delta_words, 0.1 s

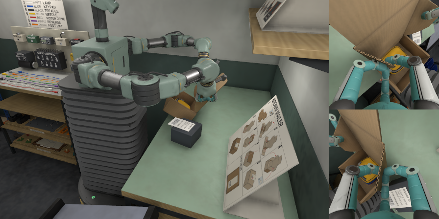R 208 469 940, 15 82 55, -8 57 -82, 1, tips 0 -11 133, 7 4 132, -3 5 132. L 218 469 1119, -5 82 -57, -20 -56 -80, 7, tips 0 10 134, -5 -5 128, -16 -5 127. Base. Camera 645, 0 49 87, 100 -1 0

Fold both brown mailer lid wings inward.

R left 1 away 4 tipaway 1 cw 1 tipleft 1 open 15t500520483i477487475m521485474 L left 2 near 4 ccw 1 tipleft 1 close 1t500482482i485516480m516505490 B500500500
